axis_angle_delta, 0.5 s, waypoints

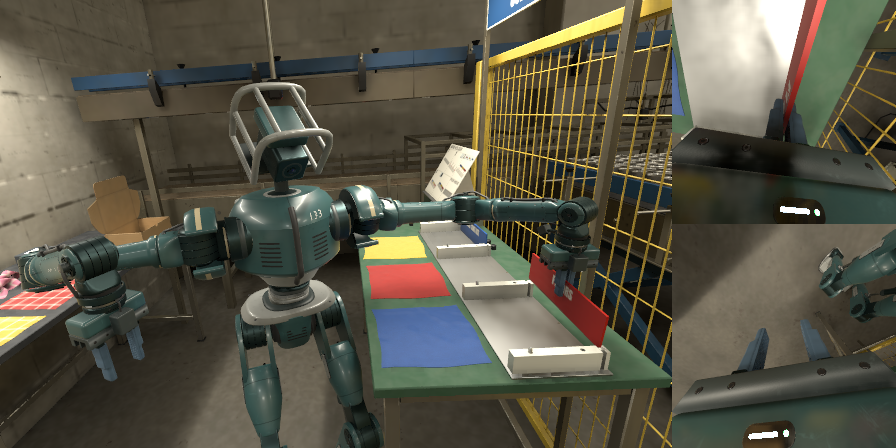R 299 -373 156, -1 0 -100, -75 66 1, 46. L 392 605 102, -6 2 -100, 36 93 0, 4. Base. Camera 930 -161 559, -90 31 -30, 34 94 -7

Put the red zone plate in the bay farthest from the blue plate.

right position: 0.0 0.0 0.0
left position: 0.3 -0.1 0.0; gripper: 0.1
